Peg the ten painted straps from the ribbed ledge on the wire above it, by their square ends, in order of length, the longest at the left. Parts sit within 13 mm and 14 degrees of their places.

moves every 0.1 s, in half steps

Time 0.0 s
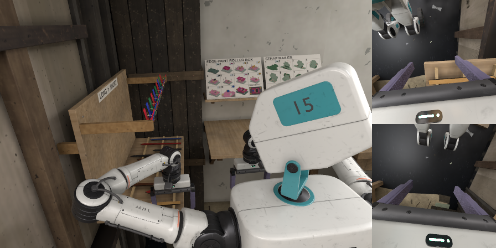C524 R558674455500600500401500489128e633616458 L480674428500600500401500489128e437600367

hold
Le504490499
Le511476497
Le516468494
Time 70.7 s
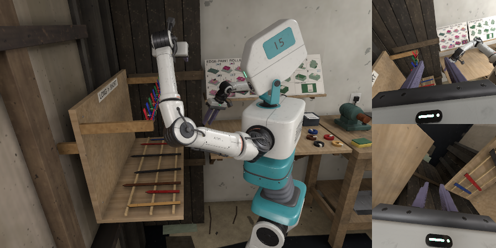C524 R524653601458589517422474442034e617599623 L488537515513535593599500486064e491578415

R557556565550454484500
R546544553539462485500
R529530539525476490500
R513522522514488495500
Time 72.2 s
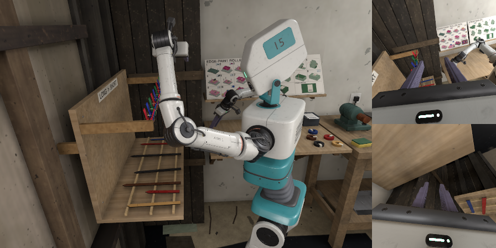C524 R533662612460587530439500420034e628604624 L488537515513535593599500486064e491578415

B500500511
L500500500 B500500524
R498498499 B500500536
L499500498 B500500547
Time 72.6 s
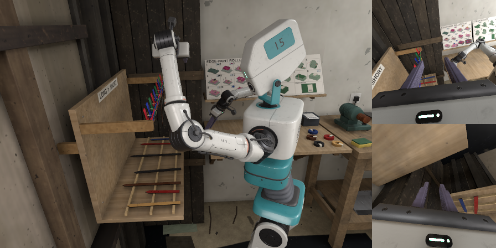C524 R523662606458587527446500416034e619604625 L487537505505535593600500495064e496578408

R498500499 B500500556
R499500498 L501500498 B500500564
R499500498 L501500498 B500500570
B500500574
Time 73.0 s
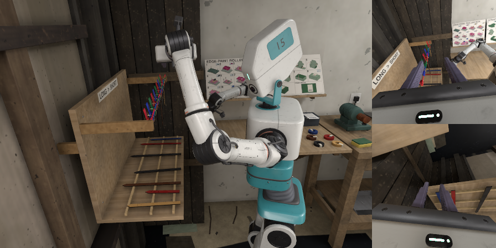C524 R501662588453587518464500407034e592604626 L486537482486535593599500515064e514578390

L501500498 B500500575
B500500574
B500500572
B500500567
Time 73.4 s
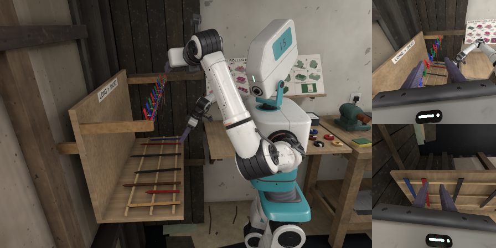C524 R481662563451587507486500401034e561604621 L490537457465535587593500537064e538578373

B500500560
B500500552
L499500502 B500500542
B500500531
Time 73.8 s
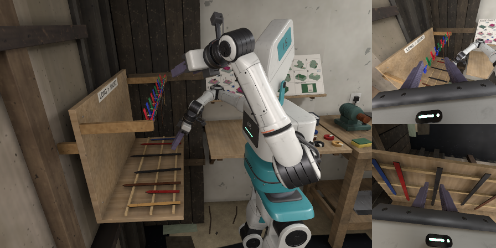C524 R471662545450587500501500400034e540604613 L496537441453535581586500550064e558578365

R501500502 B500500519
L499500504
R501500504 L499500504500502500500
R499500502
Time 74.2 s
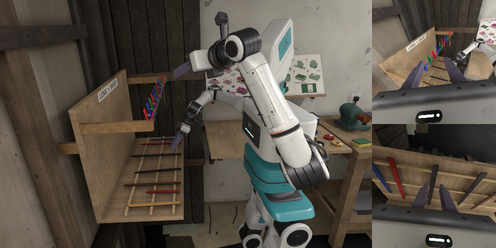C524 R470662543450587499503500400034e536604612 L497537439452535580586500552064e562578364

hold
hold
hold
hold
R498506501 L489506503
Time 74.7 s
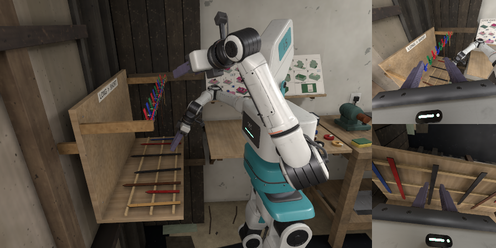C524 R470662543450587498503500400034e536604612 L497537439452535580586500551064e562578364

R498514501 L478514505
R493526502 L458528510
R491534504500502500500 L440540515498502499500
R490536506 L427546520
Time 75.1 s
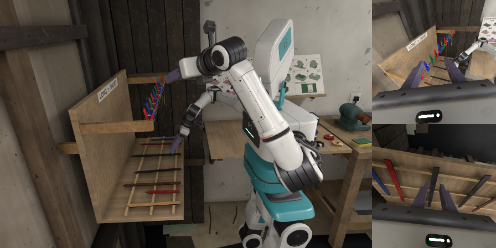C524 R469667543450587499503500400034e536606611 L488543441452536580586500551064e558580365

R491532504 L420550520497504497500
R493522502 L421554519495506497500
R496514499 L425556520493508496500
L431556519489512495500
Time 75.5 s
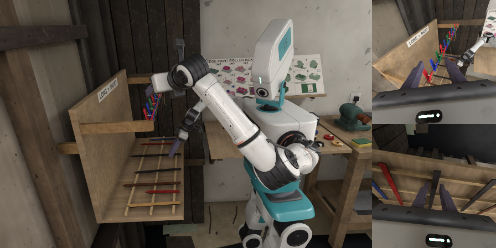C524 R468673544450587499502500400034e535607611 L471555446457540581588500547064e548582371

L438556517485516494500
R499500502 L458556512487512495500
L478554507493508496500
L492540500496504499500
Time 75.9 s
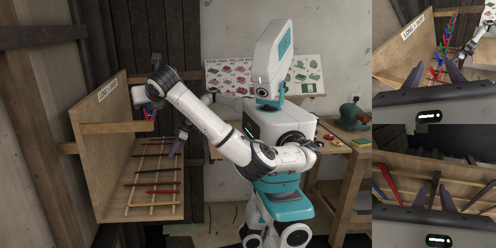C524 R467673544450587499502500400034e535607611 L461567449467548581593500538064e539583379

L498526499
L499512502
hold
hold
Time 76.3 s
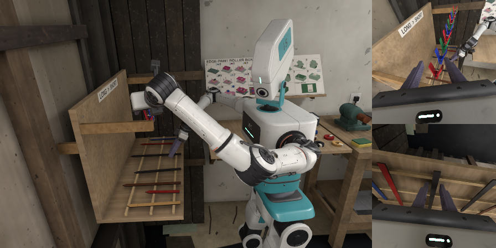C524 R468673544450587499502500400034e535607611 L461570449467549581593500537064e539585378

hold
R500500500500500500466 L498500499500500500460
L496500499500500500460
L496500499500500500460
L496500499
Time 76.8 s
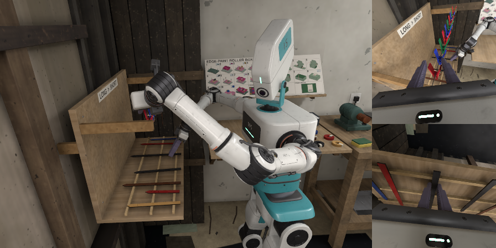C524 R468673544450587499502500400017e535607611 L461570449468549581593500537038e539585379

L487502495500496500467
R499498498
R504486493496504501500
R509470482488512499500
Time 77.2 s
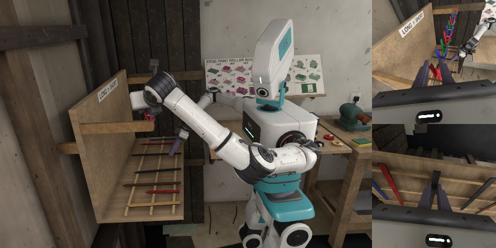C524 R468671543450586498500498400017e535607611 L460570449467549581593499538030e538585379

R520454456471530499500 L495504497
R526442430453546498500
R521436412440558499500
R509432401434564499500e466484471
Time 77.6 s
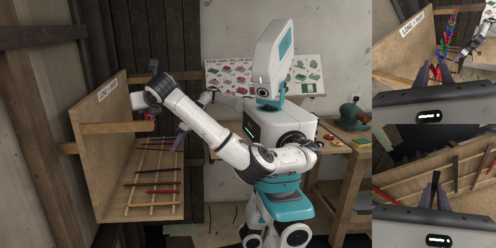C524 R473657527447584485464462414017e532605609 L460570449467548581592499538029e538585379

R498430396433566497500e456482462
R490426396433566497500e449482449
R483424398434566499500
R481420400434566499500
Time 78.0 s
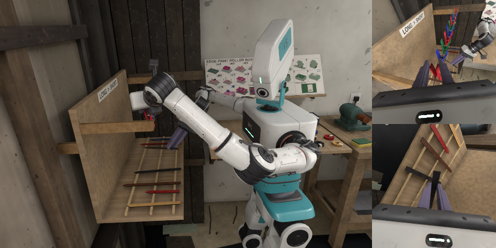C524 R471641504438574474433433469017e521601598 L460570449467548581592499538029e538585379

R483420400434564499500
R483422400436564500500
R485426399436564500500
R490428398434564499500
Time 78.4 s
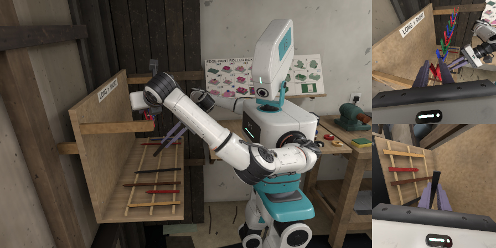C524 R468624482426562475433435536017e508597576 L460570449467548581592499538029e538585379

R491434399434566499500
R494440397434566499500e484466355
R495450393434566501500e508438359
R496458396434564501500e527430364
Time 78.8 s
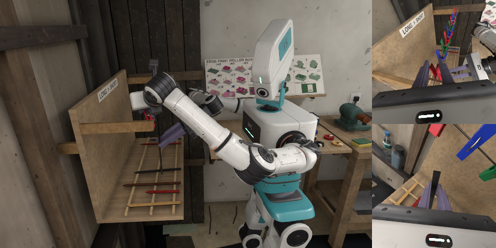C524 R466611460416552487466468589017e505589544 L460570449467548581592499538029e538585379

R493470409442556499500e536444379
R490478427452546500500e536466402
R490484452467530500500e527484435
R491486473481516501500
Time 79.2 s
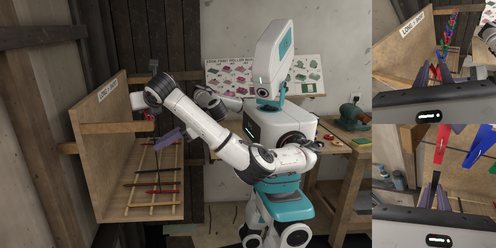C524 R465606446413550498496497600017e512581522 L460570449467548581592499538029e538585379

R493492488490506499500
hold
R498502499500500500500
hold
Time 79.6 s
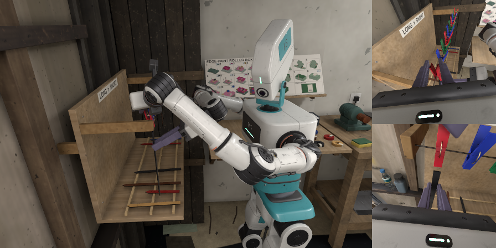C524 R464606445413550498498500600017e513581520 L460570449467548581592499538029e538585379

hold
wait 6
R498492499
R496482499
R496470499
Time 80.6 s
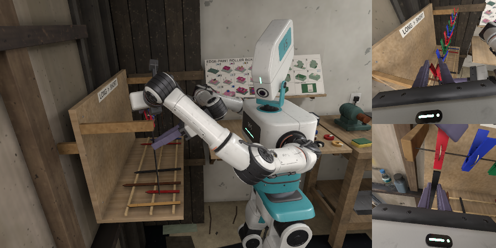C524 R464604445413550498498500600017e513580520 L460570449467548581592499538029e538585379

R496462499
R496468499
R496480499
hold
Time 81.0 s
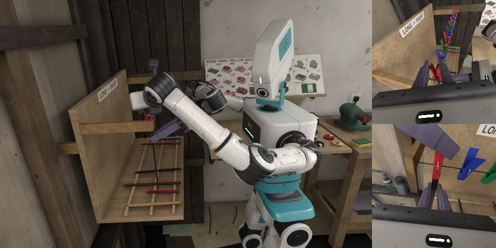C524 R463597445413550498498500600017e515577520 L460570449467548581592499538029e538585379

R498498499
hold
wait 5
R496502499 L497504497497502503535
L499504496
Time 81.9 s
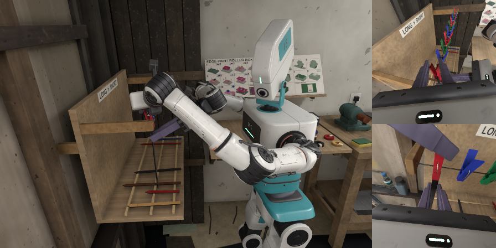C524 R463597445413550498498500600017e515577520 L460570449467548581593499538029e538585379

L501504496
R498500499 L499502498
L500502500498500499500
hold
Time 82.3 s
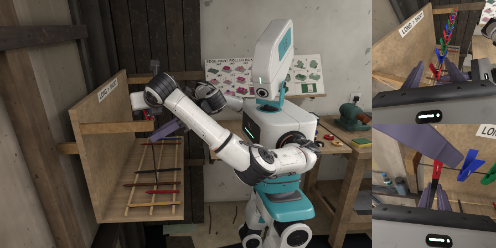C524 R463597445413549498498500600017e515577520 L461570449467549581593500538064e539585378

L500500500
hold
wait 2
R498500499501500498517 L500496500502500501500
L500492500503500503500
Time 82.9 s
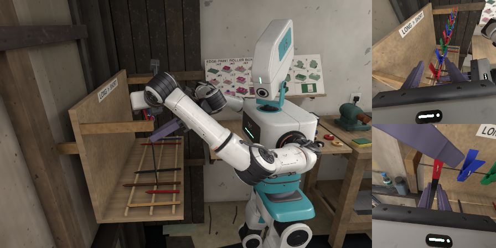C524 R463597445413550498498500600017e515577520 L461570449467548581593500538064e539585379

L498486499507500504500e506498493
L498478499510500503500
L500474500511500505500
R504502501 L499472502513500505500
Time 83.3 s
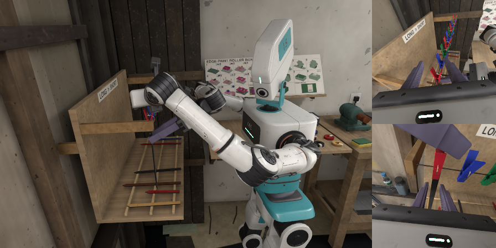C524 R463597445413550498498500600034e515577520 L461565449466541584593500538064e540585377

R518504501504496501500e502488507 L501472504513500505500
R530512504512488501500e504478518 L500472508513500505500
R540534515531470500500e494484538 L500478516511500505500
R541556523549450501500 L500484523508502502500
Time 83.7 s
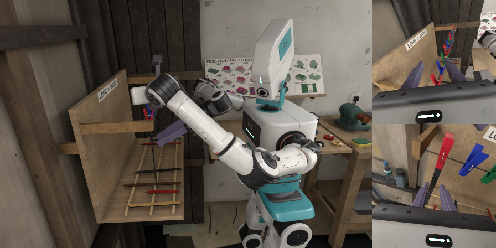C524 R470602447414550492481483597034e514574524 L461559451464532588593500537064e540586376

R531568531564436500500 L498492531502502501500
R521574539572428500500 L498498532
R512574540576426501500e480516586 L501502529498500499500
R508574541576426501500e483522580 L501506529496502499500
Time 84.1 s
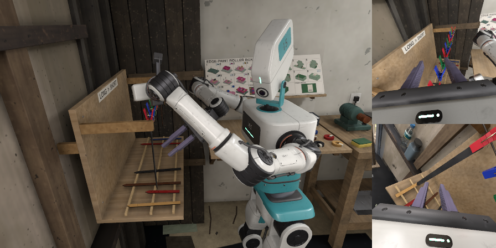C524 R474618455422558476439439552034e510575542 L461559458465533588593500537064e538586379

R503574542577426499500 L501508529496502499500
R501576544577424499500 L499506529496502499500
R500578541576424501500 L500506525
R500580541576426501500 L499506518499500498500
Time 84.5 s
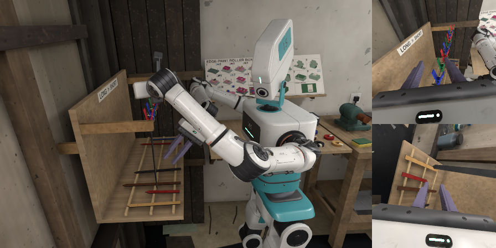C524 R474635464437573474432431473034e509579556 L461561464467535588594500535064e536585381

R498582539576426501500 L499504512499500498500
R494582538574424501500 L500500506498500499500
R494580538574424501500
R495576536574426503500
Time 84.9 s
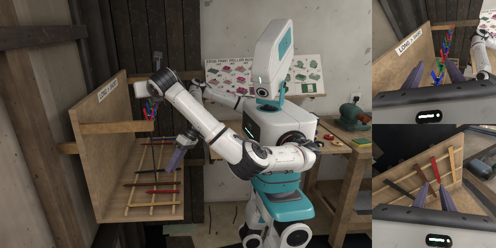C524 R473653473448584486467465412034e508581557 L461561465467536587594500535064e536584382

R496564532565436503500 L500500500
R497552526553448502500e498498468
R495538517535464501500
R496526509518480501500
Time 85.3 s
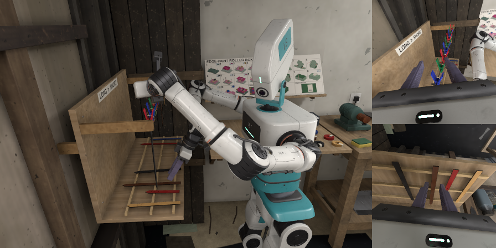C524 R472664478450587498501498400034e507582551 L461561465467536587594500535064e536584382

R497514503508492500500
hold
hold
R498508499 L500506500498500499500
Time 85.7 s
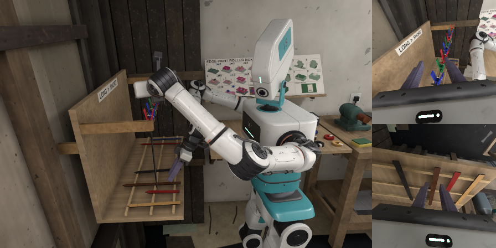C524 R472665478450587499503500400034e507582550 L461561465467536587594500535064e536584382

R492518498 L501512498494498498500
R488528499 L501520498487498495500
R488534499 L501524498483498494500
R490528499 L500528500485498494500
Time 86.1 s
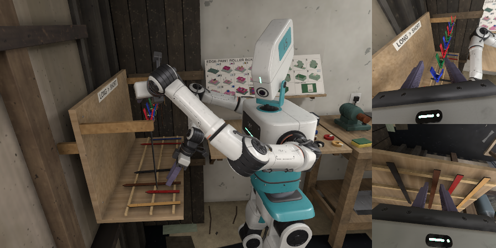C524 R470671478450587499502500400034e505586549 L461566465467546583593500537064e536582384

R494518498 L501532498491498496500
R499508498 L502526499494498498500
L501516498
L499506502500500500500
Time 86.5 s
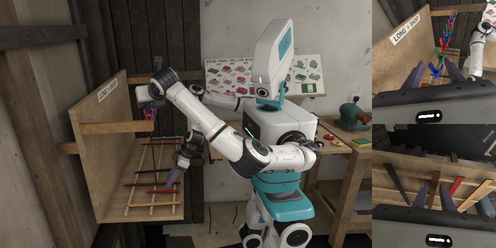C524 R469673477450587499502500400034e505587548 L461570465467549581593500538064e536582383

L499502502
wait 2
R500500500500500500466 L498500499500500500460
L496500499500500500460
L496500501500500500460
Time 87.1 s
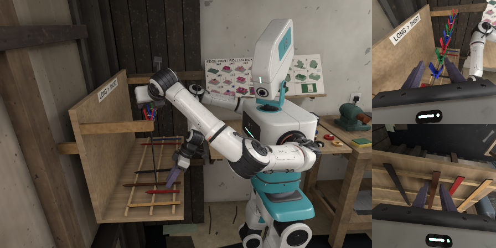C524 R469673477450587499502500400034e505587548 L461570465467549581593500537052e536583383

L494502498500500500460
L493506496
R500498500 L497506497
R498484499496506501500
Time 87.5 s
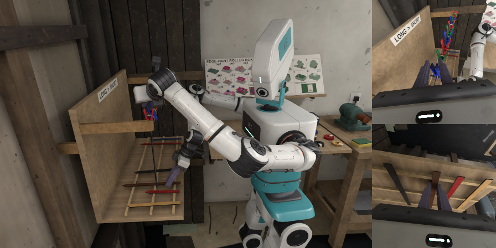C524 R469673478450587499502500400017e505587549 L460570465467548581593500537026e535583384

R499468498485514500500
R498450493467532500500
R497438489449552499500
R496430484435566497500
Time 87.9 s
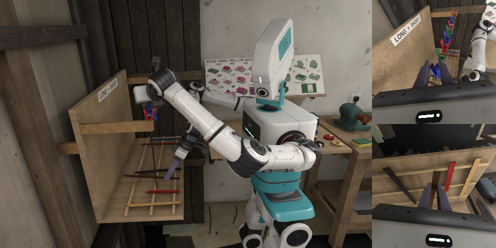C524 R469662476449585490478476405017e506585555 L460570465467548581593500537026e535583384

R494428482428572498500
R494426482426574497500
R492422481426574499500e507496529
R493420480426574499500
